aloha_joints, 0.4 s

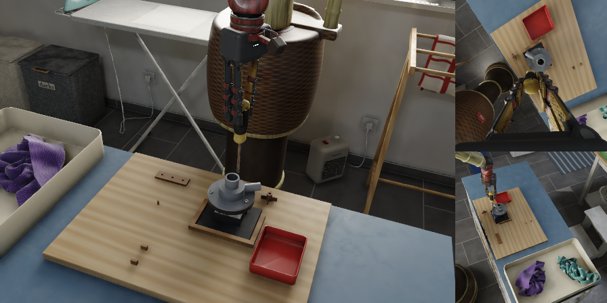R joints -16 8 36 91 0 43 126, 559 157 294, 3 1 -100, 94 -34 2, 31. Torso joints 414. Camera 1292 459 759, -74 -33 -59, -44 90 4
[-0.284, 0.137, 0.634, 1.587, 0.005, 0.750, 2.202, 0.23, 0.414]

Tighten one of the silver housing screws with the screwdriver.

[-0.275, 0.158, 0.626, 1.566, 0.033, 0.776, 1.206, 0.00, 0.414]
